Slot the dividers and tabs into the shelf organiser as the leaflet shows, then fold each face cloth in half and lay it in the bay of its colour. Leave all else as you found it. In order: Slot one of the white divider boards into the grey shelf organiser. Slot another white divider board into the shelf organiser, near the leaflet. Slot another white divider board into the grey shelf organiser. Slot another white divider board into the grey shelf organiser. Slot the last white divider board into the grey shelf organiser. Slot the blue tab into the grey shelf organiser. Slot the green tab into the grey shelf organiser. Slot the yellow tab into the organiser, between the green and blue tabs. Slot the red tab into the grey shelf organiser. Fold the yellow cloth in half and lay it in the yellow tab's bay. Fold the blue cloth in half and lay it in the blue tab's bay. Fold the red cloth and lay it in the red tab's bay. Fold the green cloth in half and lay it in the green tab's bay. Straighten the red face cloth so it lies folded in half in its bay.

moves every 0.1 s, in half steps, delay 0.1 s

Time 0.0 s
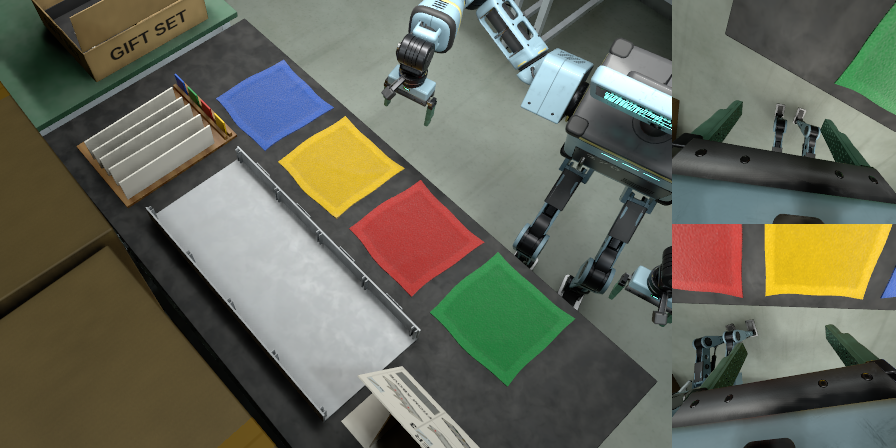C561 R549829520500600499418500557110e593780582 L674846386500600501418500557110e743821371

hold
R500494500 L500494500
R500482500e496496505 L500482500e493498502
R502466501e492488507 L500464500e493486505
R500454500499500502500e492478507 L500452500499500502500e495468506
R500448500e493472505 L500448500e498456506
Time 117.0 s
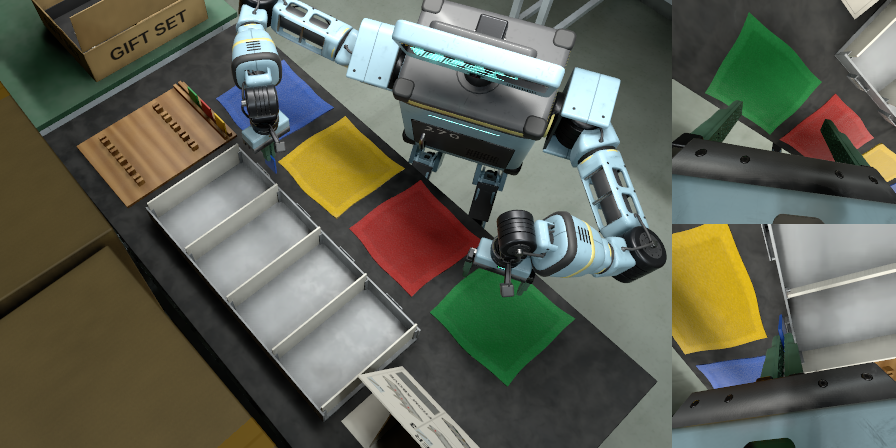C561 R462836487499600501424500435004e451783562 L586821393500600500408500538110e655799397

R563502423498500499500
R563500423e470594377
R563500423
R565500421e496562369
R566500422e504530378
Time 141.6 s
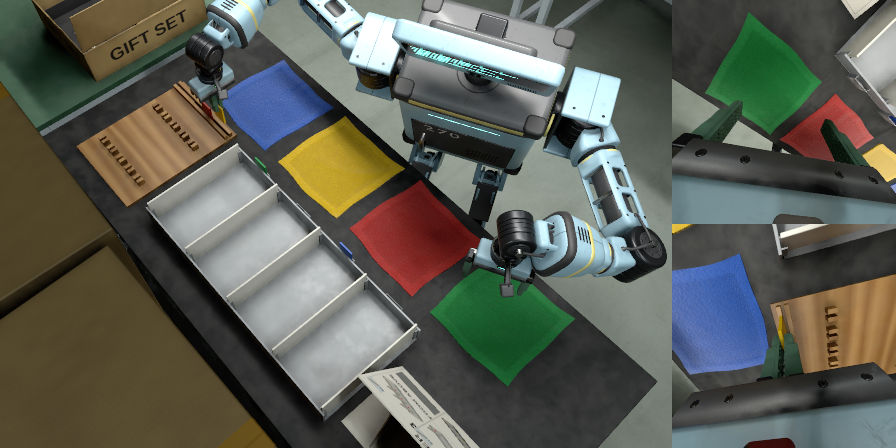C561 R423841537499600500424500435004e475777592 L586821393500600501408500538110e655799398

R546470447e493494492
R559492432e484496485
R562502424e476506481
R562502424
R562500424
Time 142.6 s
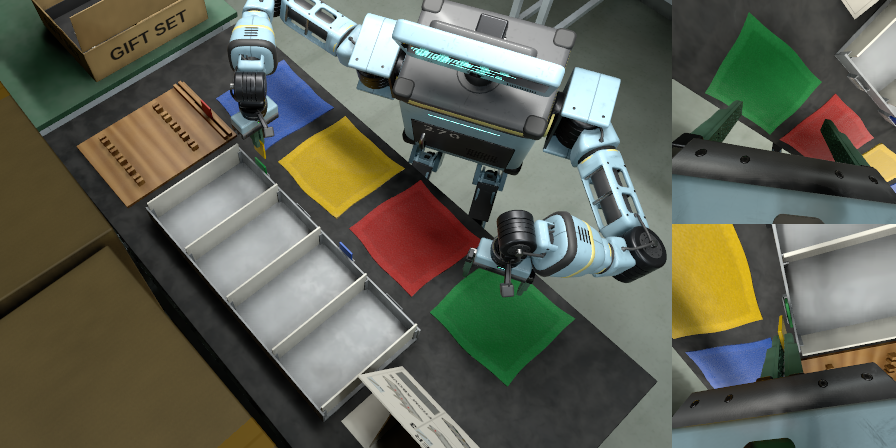C561 R455837498499600500424499435004e459781574 L586821393500600500408500538110e655799397

R562502424
R562502424
R561504423498500499500
R559506425
R550512430
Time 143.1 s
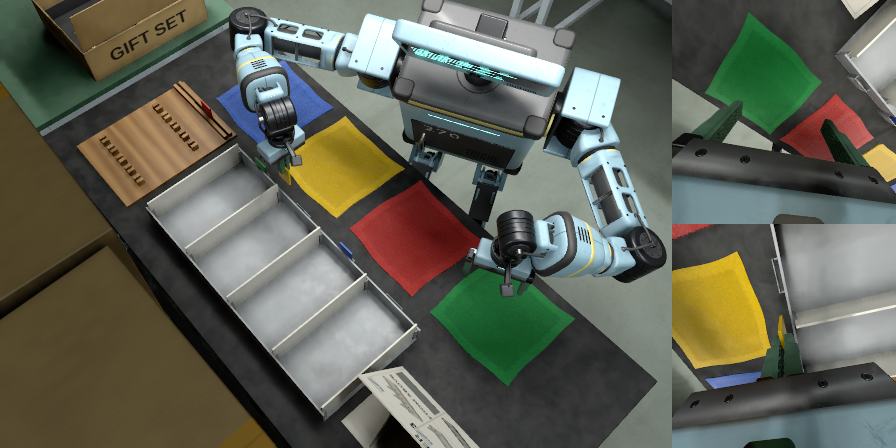C561 R471838478499600500424500435004e446794549 L586821393500600500408500538110e655799397

R538518438e486534415
R528522451
R521522463
R513522480498500499500
R506518489
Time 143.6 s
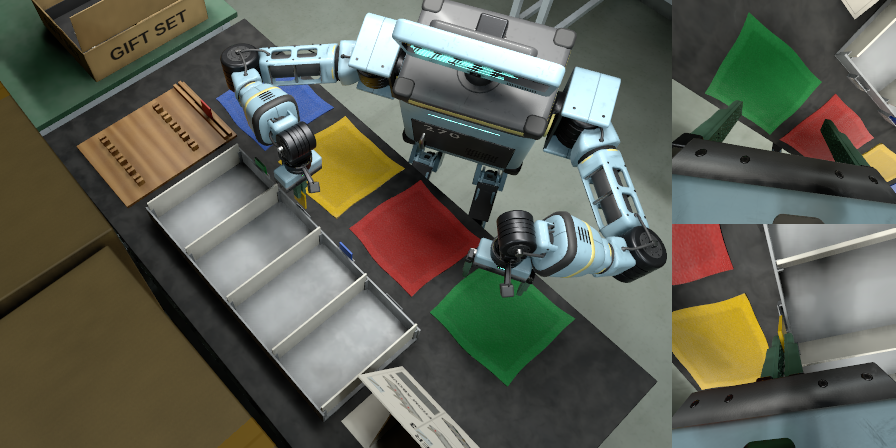C561 R479843466499600500424500435004e444801532 L586821393500600501408500538110e655799398

R501512496
hold
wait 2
R500500500
R500504500
R500506500502500501500
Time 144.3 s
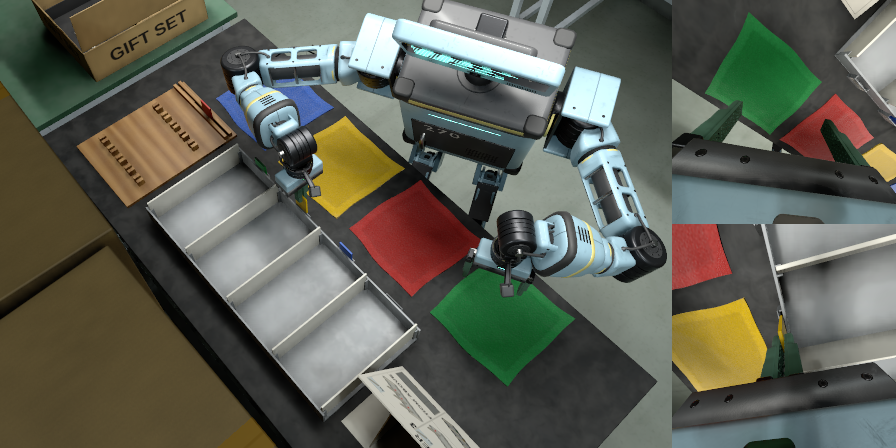C561 R479845465500600500424499435004e444802532 L586821393500600501408500538110e655799398

R498508499
R498508499
R500510500
R500510500
R500510500
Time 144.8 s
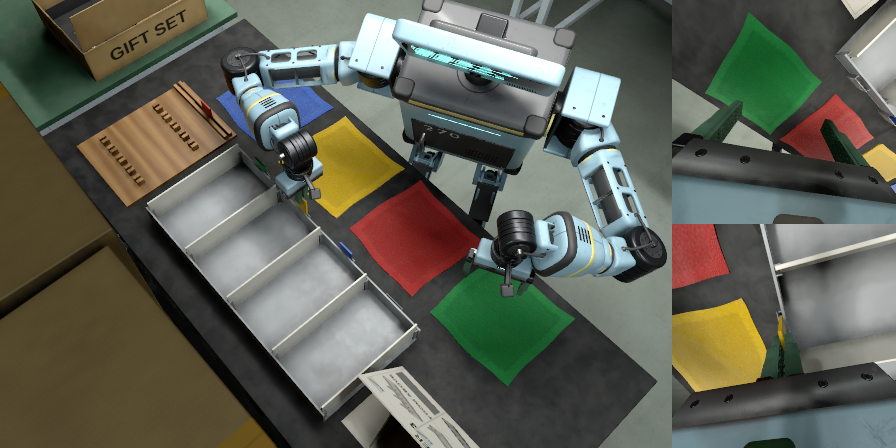C561 R479847465499600500424500435004e444803532 L586821393500600501408500538110e655799398

R500508500
R500508500
R500508500
R500510500
R501510498
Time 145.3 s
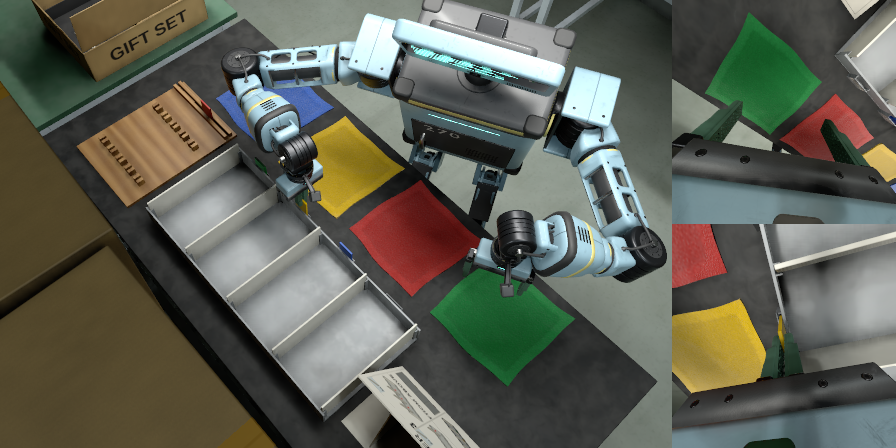C561 R479850465499600501424500435004e444803532 L586821393500600501408500538110e655799398

R500508500
R500508500
R500510500
R501510498
R501510498
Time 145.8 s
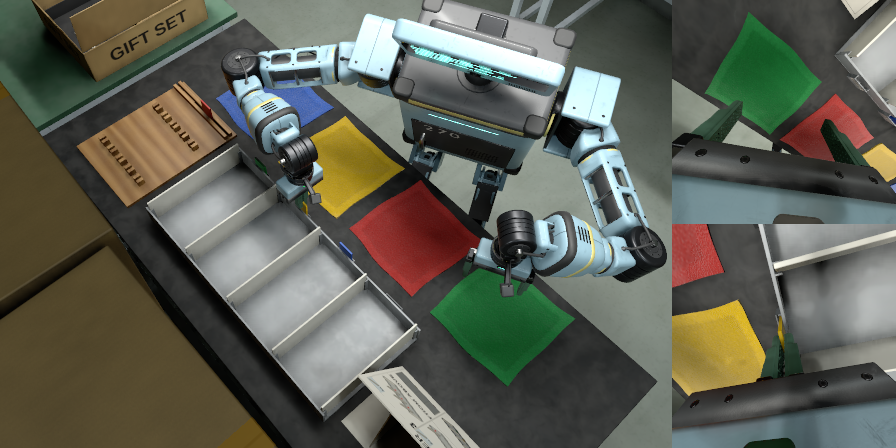C561 R479852465499600501424500435004e444804532 L586821393500600501408500538110e655799398

R501510498
R501508498
R501508498
R501510498
R501510498
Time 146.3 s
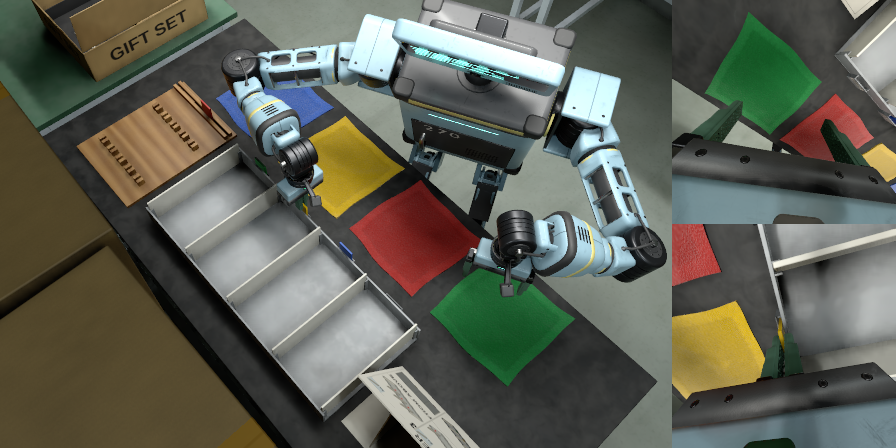C561 R479855465499600501424500435004e444805532 L586821393500600500408500538110e655799398

R501510498
R500500500500500500500
hold
hold
hold
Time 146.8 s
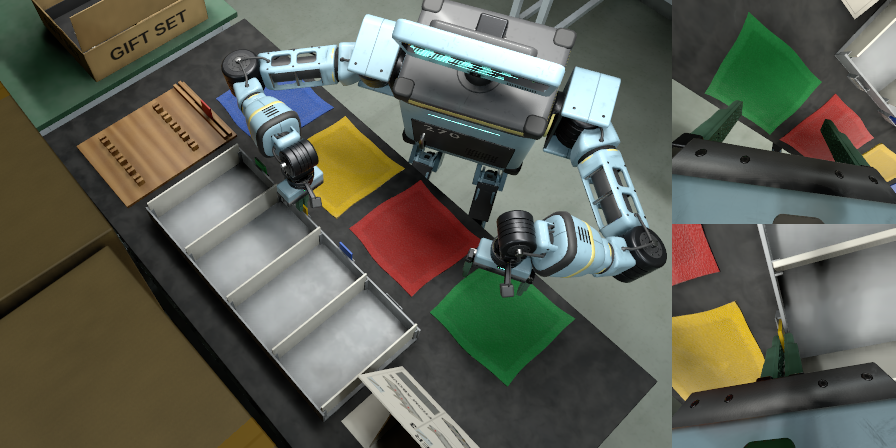C561 R479855465499600501424500435004e444805532 L586821393500600501408500538110e655799398

hold
hold
R500500500498500499516
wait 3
R500500497
hold
